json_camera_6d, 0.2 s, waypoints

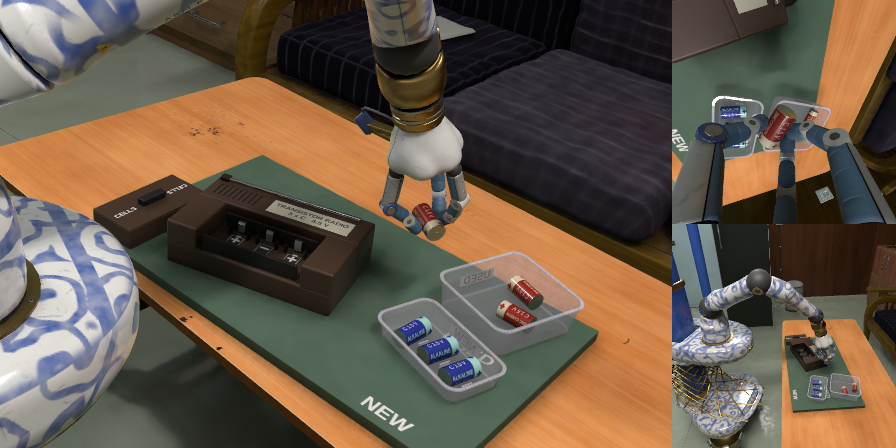R 124 -10 1095, 20 73 65, 93 -36 12, 14, tips 0 -28 146, 8 7 143, -3 6 145. Base. Camera 1164, 10 -84 -53
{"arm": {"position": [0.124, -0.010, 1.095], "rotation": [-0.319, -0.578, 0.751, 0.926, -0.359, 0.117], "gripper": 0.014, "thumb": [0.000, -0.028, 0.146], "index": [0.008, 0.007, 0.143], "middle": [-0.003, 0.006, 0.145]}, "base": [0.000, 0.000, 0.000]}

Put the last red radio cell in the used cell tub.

{"arm": {"position": [0.162, 0.005, 1.093], "rotation": [0.035, -0.577, 0.816, 0.985, -0.116, -0.124], "gripper": 0.010, "thumb": [0.000, -0.002, 0.133], "index": [-0.013, -0.008, 0.125], "middle": [0.018, -0.014, 0.125]}, "base": [0.000, 0.000, 0.000]}
